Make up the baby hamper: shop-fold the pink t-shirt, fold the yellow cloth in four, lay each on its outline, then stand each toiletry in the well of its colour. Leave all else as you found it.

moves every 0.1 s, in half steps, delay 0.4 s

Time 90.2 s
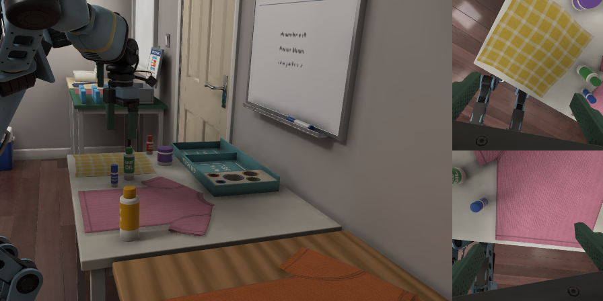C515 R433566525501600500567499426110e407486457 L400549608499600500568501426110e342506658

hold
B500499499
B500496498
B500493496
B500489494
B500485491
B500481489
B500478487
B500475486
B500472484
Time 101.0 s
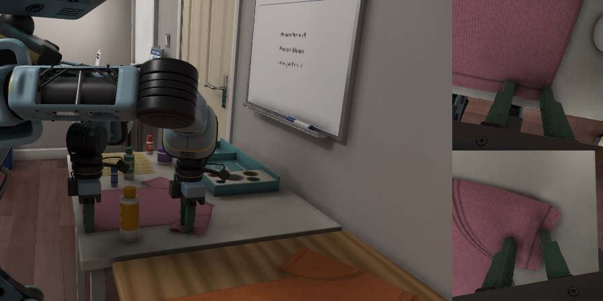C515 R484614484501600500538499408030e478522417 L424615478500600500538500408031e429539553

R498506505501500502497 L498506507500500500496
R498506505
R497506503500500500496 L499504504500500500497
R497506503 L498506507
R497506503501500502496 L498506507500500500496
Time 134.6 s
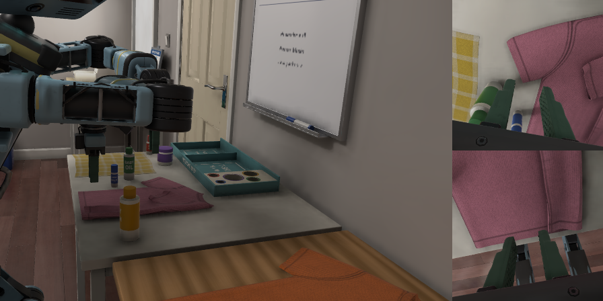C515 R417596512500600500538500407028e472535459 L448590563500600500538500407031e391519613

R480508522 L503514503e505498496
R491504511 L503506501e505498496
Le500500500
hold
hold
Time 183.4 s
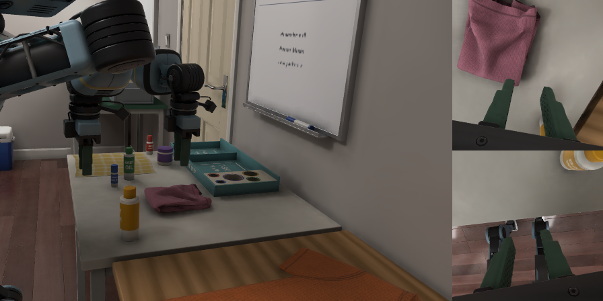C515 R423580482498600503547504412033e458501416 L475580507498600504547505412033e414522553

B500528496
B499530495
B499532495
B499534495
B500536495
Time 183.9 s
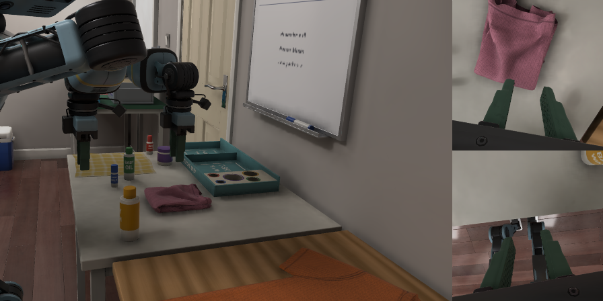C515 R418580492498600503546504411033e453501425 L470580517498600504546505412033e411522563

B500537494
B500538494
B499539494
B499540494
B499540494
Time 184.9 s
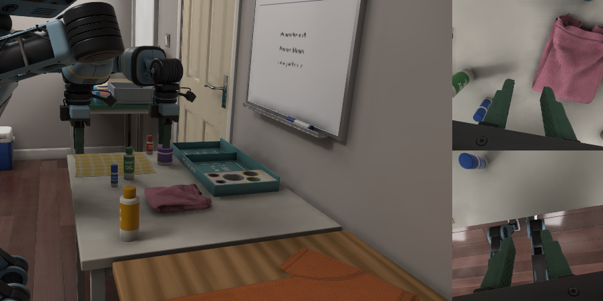C515 R404580524498600503542504410033e436501456 L457580547498600504543504410033e399522595

B499536495
B499535495
B500533495
B500530495
B500528495
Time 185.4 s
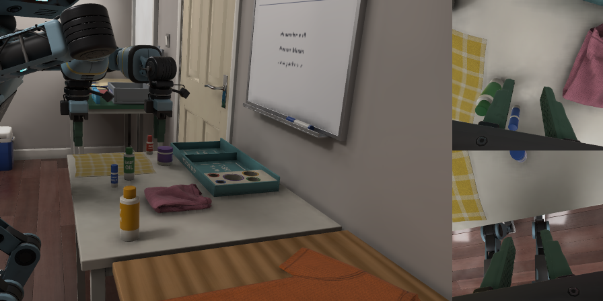C515 R397580542498600503541504409033e428501474 L451580564498600504541504409033e394522613

B499526496
B499524497
B499521497
B500518497
B500515498
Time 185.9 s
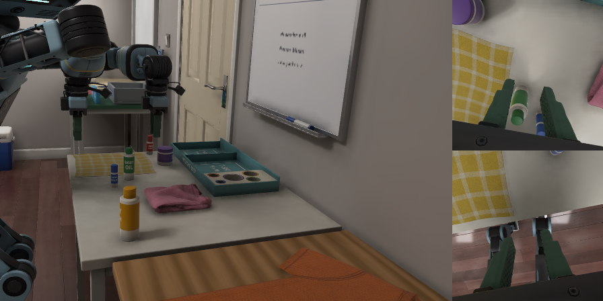C515 R392580556499600503539504408033e421501488 L446580577498600504539504408033e390522628

B500511498
B500508499
B500505499
hold
hold
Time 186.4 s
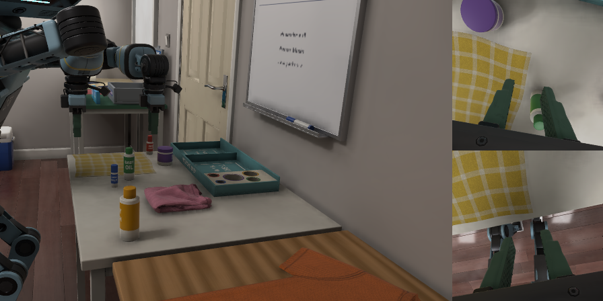C515 R388580566499600503538504408033e417501497 L443580586498600504538504408033e387522638

hold
R500506500 L500506500
R500512500 L500512500
R500522500 L500524500
R502530499 L500532500
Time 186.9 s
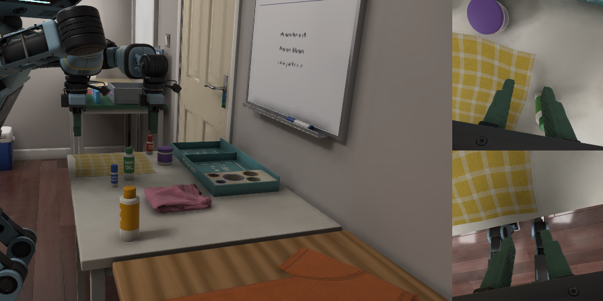C515 R387580568499600503538504407033e416501499 L442580588498600504538504408033e387522640

R502540499 L500542500
R502546499 L501548502
R500552500 L498554501
R502554499 L500556500
R502554499e509528514 L500556500
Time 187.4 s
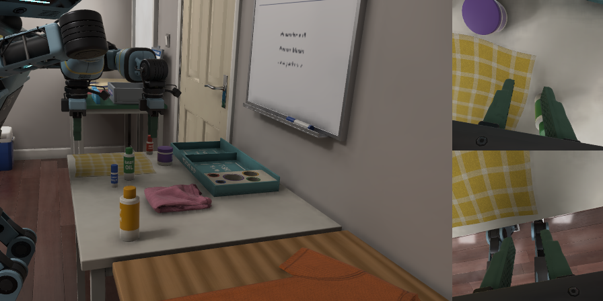C515 R388584568499600503538504407033e417504500 L442584588498600504538505408033e387525639

R501554497 L500556500
R502552499 L499554503
R500548500 L500550500498500501500
R500542500 L500542500
R502536499 L500536500
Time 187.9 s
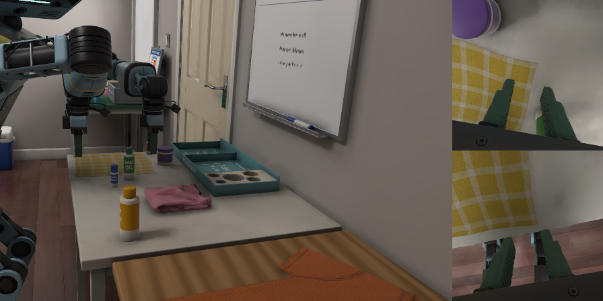C515 R388598568498600503538504407033e420512503 L442598588498600504538505408033e387532639

R502526499 L500526500
R500516500 L500518500
hold
hold
R500500500 L500500500
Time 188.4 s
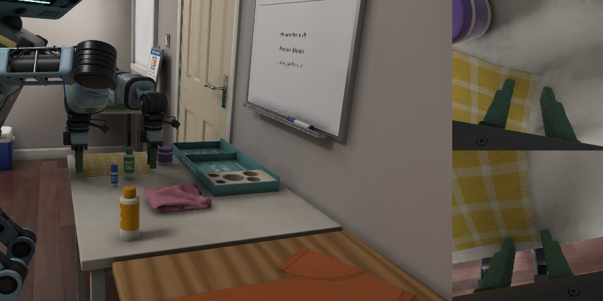C515 R388610568499600503538504407033e421521506 L441610589498600503538504407033e386539638

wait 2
R500502500 L500502500
R500504500 L500504500
R500506500 L500506500
R500506500 L500508500
R500506500 L498508501
R500506500 L498506501
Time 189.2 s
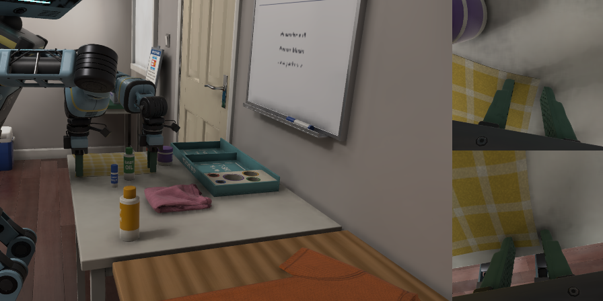C515 R389613568499600503538504407033e422522506 L441613589498600503538504407033e386541637

R500504500 L500506500
R500504500 L500508500
R500506500 L500508500
hold
hold
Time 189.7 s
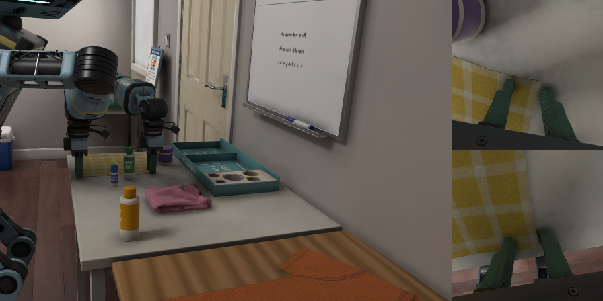C515 R389614568499600503538504407033e422524506 L441615589498600503538504407033e386542637

hold
R500504500
L500506500
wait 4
R500506500498500501500
R500506500497500499496 L500506500500500500495
R499504503 L499506503
R499504503498500501495 L499506504500500500494
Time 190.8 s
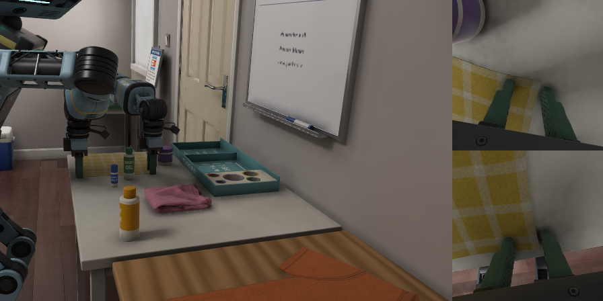C515 R389614568499600503538503407033e422524506 L441615589498600504538504407033e386542637

R499506503 L499506504
R499506503500500500497 L499508504498500501495
L498506505
R499504503498500501497 L498506505500500500497
R498506505 L498508505
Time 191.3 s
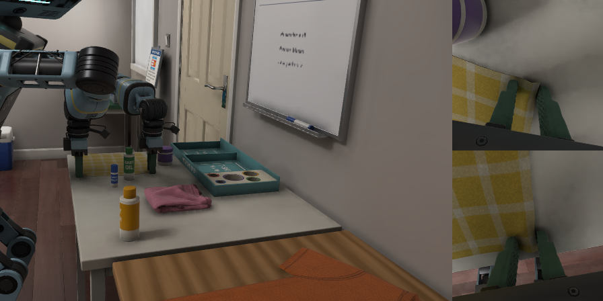C515 R388614568500600502538502407024e422524508 L441615589498600504538504408025e386542637

R499506504500500500496 L498508505500500500496
R499506503 L498506507
R499506503498500501497 L499506504500500500497
R498504505 L498508507
R497506503500500500497 L498508507500498500497
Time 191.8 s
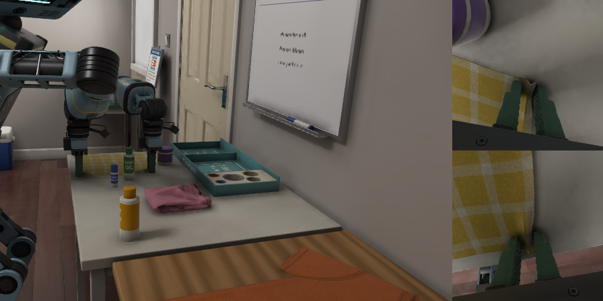C515 R388614569500600502538502407017e422524509 L441615590499600504538504407017e386542639

R499506503 L498506507
R499506503 L499506504500500500497
R498504505 L498506505
R498506505498500501495
L499508504
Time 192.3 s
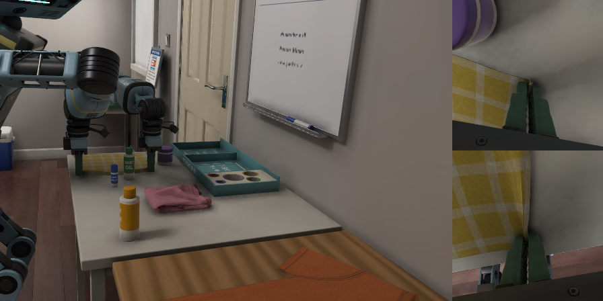C515 R388614570500600502538502407004e422524510 L440615591499600504538504408005e386541640

hold
R500504500
L499506504
R500506500
hold
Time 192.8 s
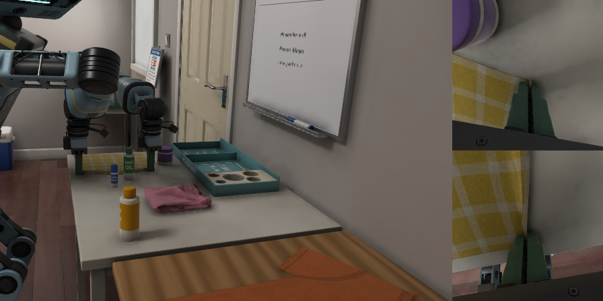C515 R387614571500600501538501407002e422524511 L440615592499600503538503408002e386541641

L501508502
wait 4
Re501518491
Re501542478
R500504500e498560471
Re496566470
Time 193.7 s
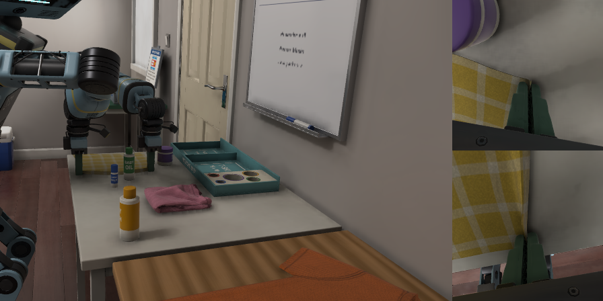C515 R387614571500600502538501407002e422524511 L440615592499600503538504408002e386541641

Re493566473
Re491564474
Re488564477
Re485564480
Re485556482 L501506502
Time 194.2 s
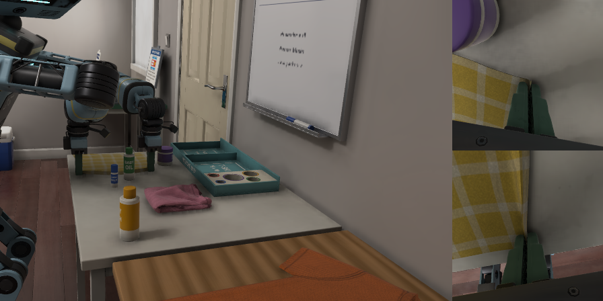C515 R387614571500600502538502407002e422535506 L440615592499600503538504408002e386541641

R501498502 L499500504498500501500
R499490504 L498492507
R498480507497500499500 L497482510497500499500
R497474510 L497472510495500498500
R495472510496498499500 L495470510
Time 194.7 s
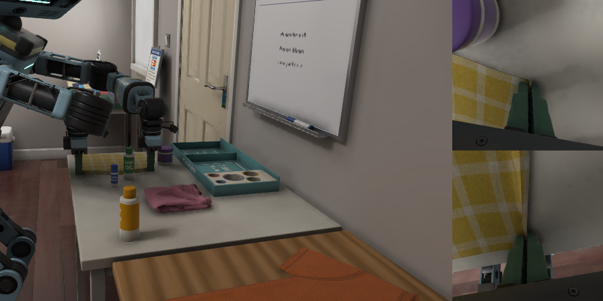C515 R387614571500600501538502407002e418550500 L440615592499600503538504408002e386541641

R494472513496498499500 L494472513497500499500
R496474512 L494474513497500499500
R494476513497500499500e505480528 L496476512496500499500
R494480515496500499500e507476532 L494480515
R495480517496500499500 L493480515497500499500
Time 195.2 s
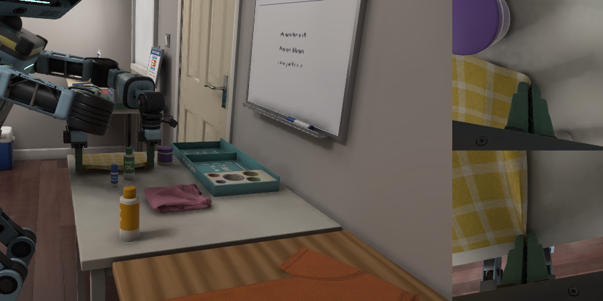C515 R387610573500600500538500407002e419549504 L439611594500600501538501408002e386538647

R493480517497500499500 L492478520497500499500
R490478520497500499500 L492478520496500499500
R490478525497500497500 L490478525496500499500
R489478529495500498500 L487478530495500498500
R487478534 L487478534495500498500
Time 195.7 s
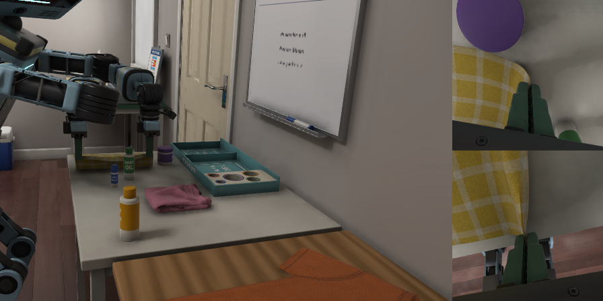C515 R385603576501600497538497408002e421544511 L438605597501600498538498408002e385535654

R485480537496500499500 L487480536496500499500
R483484538495500498500 L485482537496500499500
R484486539495500498500 L483486538496500499500
R484490539 L484490539495500498500
R484494539496500499500 L484494539495500498500
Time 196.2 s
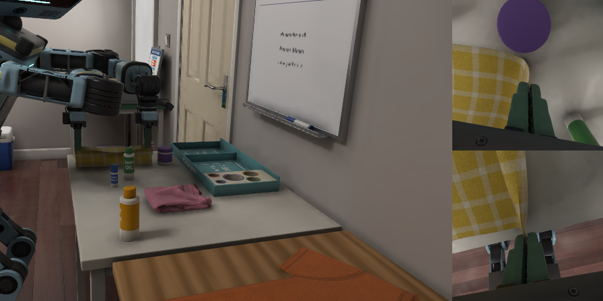C515 R382597584503600493538493408002e421541522 L435598605503600494538493408002e381532665

R484498539495500498500 L484498539496500499500
R484502539 L482502540496500499500
R484504539497500499500 L484506539495500498500
R485506537496500499500 L485508537495500498500
R488508532 L488508532
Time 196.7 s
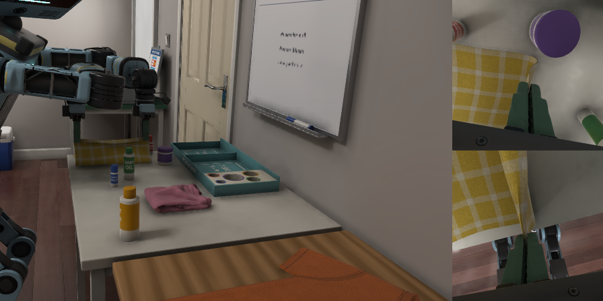C515 R378594595504599489538488408002e419539536 L431594616504599490538489408002e376530677

R488510527497500499500 L488508527497500499500
R491510522497500497500 L491510522497500499500
R491512522 L491512522496500499500
R491514522497500499500e488498525 L493514522496500499500e483502517
R492514520 L492514520497500499500
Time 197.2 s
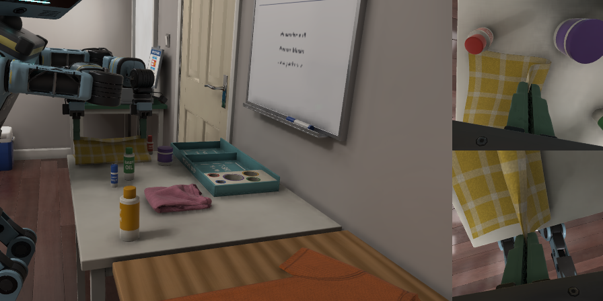C515 R374594604505599486538485409002e414540549 L427596625505599486538485409002e369532687

R492514520497500499500 L492514520497500497500
R491516518497500499500 L491518518
R491518518497498499500 L494518519497500499500
R493520517497500499500 L493518517497500499500
R495520517497500499500 L493520515496500499500
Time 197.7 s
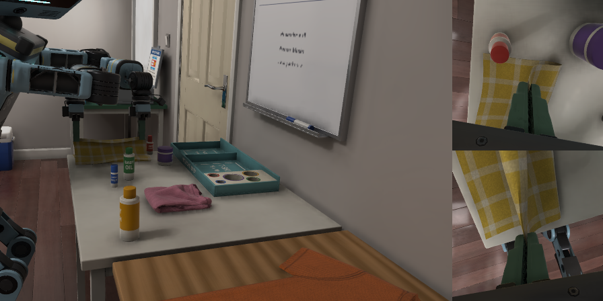C515 R372598610507598483537482409002e410540556 L424599631506598483538482409002e364533692

R494520515497500499500 L494522515
R494524513496500499500 L496524512497500499500
R496526512 L496526512497500497500
R495528510497500499500 L496528512
R495526510e485524512 L495528510497500499500
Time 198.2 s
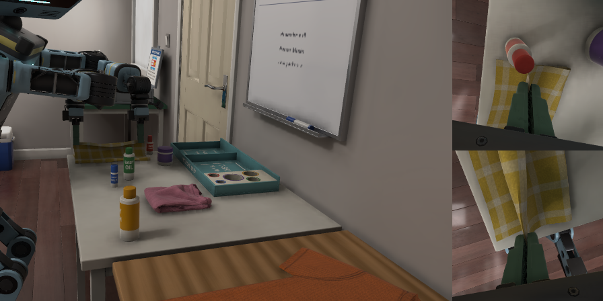C515 R370603615508598480537479410002e406543561 L422604636508598480537479410002e360536696

R496522508497500499500e486530507 L496522508496500499500
R498514505497500499500e489526504 L498514505
R501508502 L501506502
hold
hold
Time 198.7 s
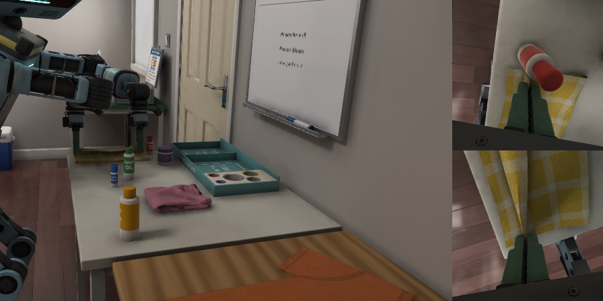C515 R369610619509597478537476410002e403547565 L421611639509597478537476410002e357540698

hold
R498498501501500502510 L499500503502500499510
R499498503503500501500 L499500503504500501500
R499498503505500502500 L499498503505500502500
R501496502505500502507 L499496503505500502507
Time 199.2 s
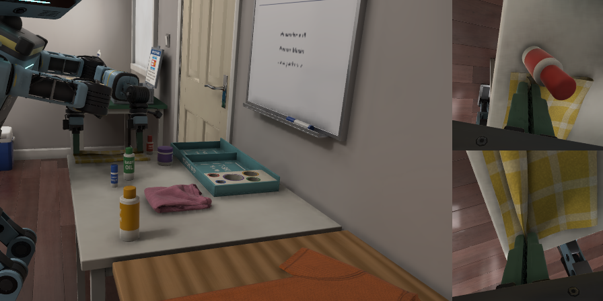C515 R368612619509597477537475410002e401550565 L421613640509597476537475411002e356541699

R501496502505500502500 L499496503505500502500
R499496503507500502506 L499496503507500502506
R499498503510500503500 L499498503510500503500
R498498501512500504507 L500500500513500506507
R500500500515500506500 L499500498515500507500
